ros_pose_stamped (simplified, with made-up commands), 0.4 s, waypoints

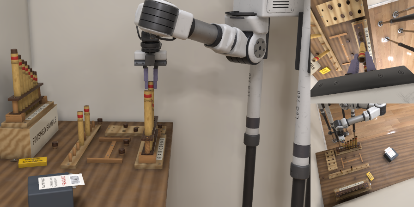R 487 -224 983, 0 -1 -100, -94 33 0, 19. Base. Camera 898 1299 1308, -26 -93 -24, -96 27 -1
pose: {position: {x: 0.4866, y: -0.2245, z: 0.9830}, orientation: {x: 0.577, y: -0.817, z: 0.003, w: 0.004}}
gripper: {position: 0.0191}
base: {forward: 0.0000, left: 0.0000, turn_left: 0.000}

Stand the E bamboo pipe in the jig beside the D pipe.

pose: {position: {x: 0.4877, y: -0.2212, z: 0.9702}, orientation: {x: 0.577, y: -0.817, z: 0.002, w: 0.003}}
gripper: {position: 0.0161}
base: {forward: 0.0000, left: 0.0002, turn_left: 0.000}
